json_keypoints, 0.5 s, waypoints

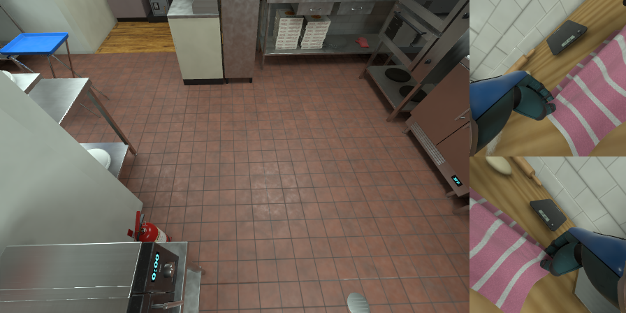R 607 -112 71, -1 0 -100, 98 19 -1, 0, tips 15 43 122, 21 55 125, 4 54 124. L 549 124 71, -1 0 -100, -98 -19 1, 0, tips 16 -42 122, 21 -56 124, 4 -56 124. Base. Camera -1513 673 838, 1 56 -83, 100 -3 -1
{"right": {"points": [608.2, -111.6, 191.0, 597.2, -113.9, 71.1, 616.9, -110.2, 70.9], "thumb": [14.8, 43.2, 122.2], "index": [21.2, 54.8, 125.0], "middle": [3.8, 53.6, 123.8]}, "left": {"points": [550.2, 124.2, 191.4, 539.2, 122.2, 71.5, 558.8, 126.1, 71.3], "thumb": [15.7, -42.0, 122.2], "index": [21.0, -56.0, 124.4], "middle": [4.3, -55.7, 123.9]}, "base": [0.0, 0.0, 0.000]}

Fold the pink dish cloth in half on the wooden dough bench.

{"right": {"points": [568.5, -112.5, 266.4, 557.6, -114.8, 146.5, 577.2, -111.1, 146.3], "thumb": [17.0, 54.3, 118.0], "index": [20.5, 44.9, 120.4], "middle": [4.2, 51.6, 122.7]}, "left": {"points": [534.7, 125.3, 266.4, 517.0, 123.9, 147.3, 536.8, 126.5, 146.0], "thumb": [16.5, -53.9, 117.3], "index": [20.3, -46.1, 120.4], "middle": [4.8, -52.9, 122.6]}, "base": [0.1, 0.6, 0.000]}
